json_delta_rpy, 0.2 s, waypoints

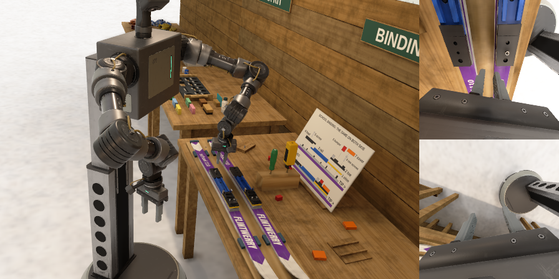R 282 -341 952, 0 0 -100, -95 31 0, 58. L 347 212 914, -10 14 -98, -92 -39 4, 19. Base. Camera 840 -1385 1836, -30 85 -44, 93 37 8

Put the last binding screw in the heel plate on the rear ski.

{"right": {"position": {"x": -0.2, "y": 0.9, "z": 0.5}, "rotation": {"roll": -0.1, "pitch": 0.0, "yaw": 0.0}}, "left": {"position": {"x": 4.3, "y": 69.1, "z": -4.1}, "rotation": {"roll": -1.3, "pitch": -0.9, "yaw": 0.0}}, "base": {"forward": 0.1, "left": 0.0, "turn_left": 0.0}}
